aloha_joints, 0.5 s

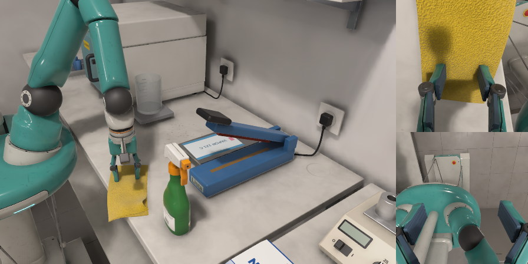R joints -30 1 88 -18 100 28, 345 -170 366, 0 0 -100, 0 -100 0, 96. L joints 24 10 138 -40 29 -11, 309 338 16, 0 0 -100, -36 -93 0, 45. Torso joints 535. Camera 1027 89 596, -71 49 -51, 56 83 2
[0.426, 0.171, 2.413, -0.701, 0.512, -0.189, 0.47, -0.523, 0.025, 1.539, -0.306, 1.750, 0.495, 1.00, 0.535]

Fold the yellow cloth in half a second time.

[0.393, 0.181, 2.428, -0.731, 0.501, -0.511, 0.47, -0.522, 0.026, 1.537, -0.306, 1.750, 0.494, 1.00, 0.535]
